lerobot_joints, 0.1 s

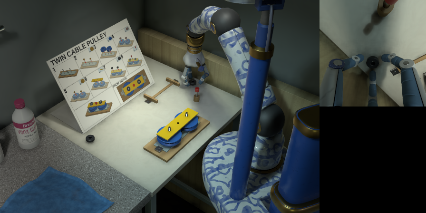R joints -16 39 -19 91 15 53 -63, 569 24 23, 0 0 -100, 58 81 0, 48, tips 0 -32 147, 28 16 147, -27 16 147. Torso joints 521. Base. Camera -831 706 1130, 73 -28 -63, -35 -94 0
{"j1.pos": -16.1, "j2.pos": 38.9, "j3.pos": -19.3, "j4.pos": 90.8, "j5.pos": 15.1, "j6.pos": 53.1, "j7.pos": -62.6, "grip.pos": 34, "thumb_x.pos": 0.0, "thumb_y.pos": -32.3, "thumb_z.pos": 146.8, "index_x.pos": 27.8, "index_y.pos": 16.0, "index_z.pos": 146.6, "middle_x.pos": -27.4, "middle_y.pos": 15.8, "middle_z.pos": 146.8, "t1.pos": 521.2, "forward.pos": 0.0, "left.pos": 0.0, "turn_left.pos": 0.0}

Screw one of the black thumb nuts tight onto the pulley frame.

{"j1.pos": -16.0, "j2.pos": 39.5, "j3.pos": -19.0, "j4.pos": 91.0, "j5.pos": 15.3, "j6.pos": 52.3, "j7.pos": -62.8, "grip.pos": 34, "thumb_x.pos": 0.0, "thumb_y.pos": -32.3, "thumb_z.pos": 146.8, "index_x.pos": 28.1, "index_y.pos": 16.3, "index_z.pos": 146.7, "middle_x.pos": -27.9, "middle_y.pos": 15.9, "middle_z.pos": 146.8, "t1.pos": 521.2, "forward.pos": 0.0, "left.pos": 0.0, "turn_left.pos": 0.0}
